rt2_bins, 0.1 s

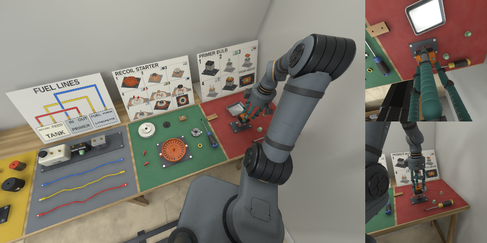R 553 11 111, 0 0 -100, 93 -37 0, 50. Camera 6 192 772, 51 18 -84, 33 -94 0

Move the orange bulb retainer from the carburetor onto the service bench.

0 128 128 130 128 128 128 167
